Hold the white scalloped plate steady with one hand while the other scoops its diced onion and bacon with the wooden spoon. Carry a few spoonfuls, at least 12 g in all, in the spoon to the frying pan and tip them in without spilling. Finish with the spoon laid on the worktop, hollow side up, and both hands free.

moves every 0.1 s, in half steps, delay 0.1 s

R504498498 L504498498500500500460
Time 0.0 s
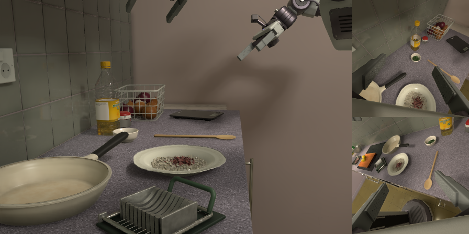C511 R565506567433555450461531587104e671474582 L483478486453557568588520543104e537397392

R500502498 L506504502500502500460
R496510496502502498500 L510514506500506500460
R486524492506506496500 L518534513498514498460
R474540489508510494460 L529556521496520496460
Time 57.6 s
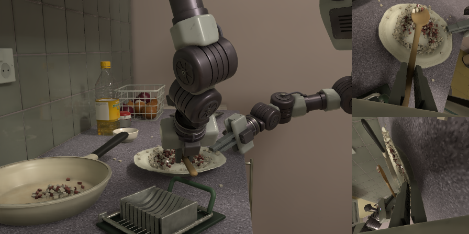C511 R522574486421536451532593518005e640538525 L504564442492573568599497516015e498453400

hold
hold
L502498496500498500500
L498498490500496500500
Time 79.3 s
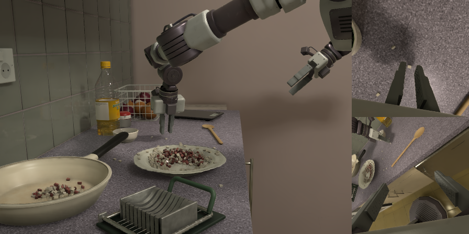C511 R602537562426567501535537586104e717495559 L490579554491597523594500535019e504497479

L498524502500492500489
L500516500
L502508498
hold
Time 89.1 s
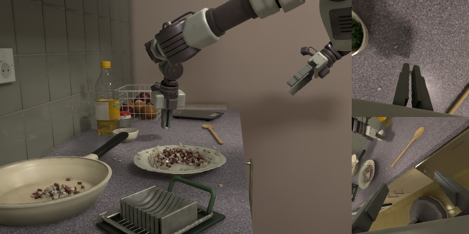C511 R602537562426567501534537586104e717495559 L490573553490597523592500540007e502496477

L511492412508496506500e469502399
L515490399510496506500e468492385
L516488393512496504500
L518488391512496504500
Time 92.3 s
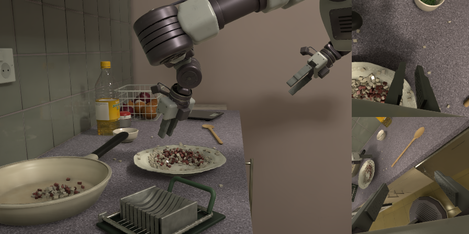C511 R602537562426567501535537586104e716495559 L489569514467588533568498574020e495495432

L471512601494472494500e515512642
L469512601494472494500e519494641
L467510601494472494500
L469510599494472494500
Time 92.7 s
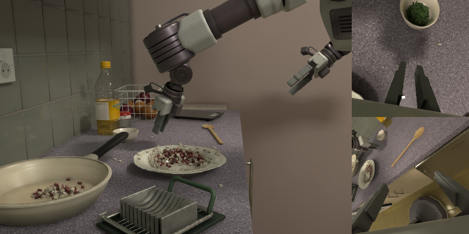C511 R602537562426567501535537586104e717495559 L482571534465591523552498585020e498499459

L475508589496474494500
L479506575496478496500
L484504553498486498500
L491504532500492500500
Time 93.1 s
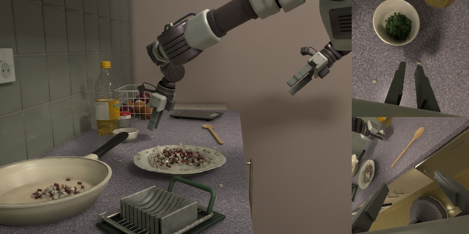C511 R602537562426567501535537586104e717495559 L477573553466593514536499593020e505496483

L494502512500496500500
hold
L500500496
hold
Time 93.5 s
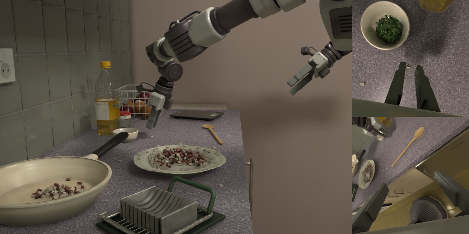C511 R602537562426567501534537586104e717495559 L475573557466594511532500595020e508494489

hold
hold
L500508498
L500518498500502502500
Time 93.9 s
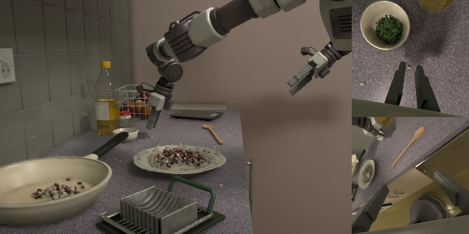C511 R602537562426567501535537586104e717495559 L475574557466593512532500595020e508494489

L500530498500504500500
L500534500500504500500
L498534500500504500500
L500526500502504500488
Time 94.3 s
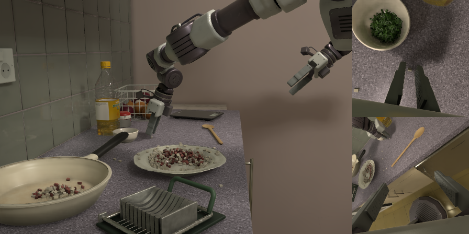C511 R602537562426567501535537586104e717495559 L475580558466593512534500594020e510496490

L500516500502502500500
L500508496
hold
hold
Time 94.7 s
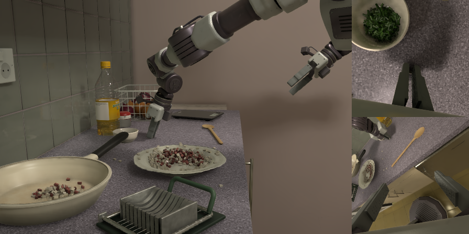C511 R602537562426567501534537586104e717495559 L475583558466593513535500594007e511497490

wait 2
L502492498
L504484494
L508468488
L513456476
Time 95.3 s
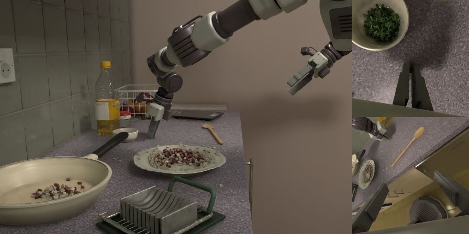C511 R602537562426567501535537586104e717495559 L475582558466593513535500594007e510497490

L519454467
L521460459
L517472465
L511480476
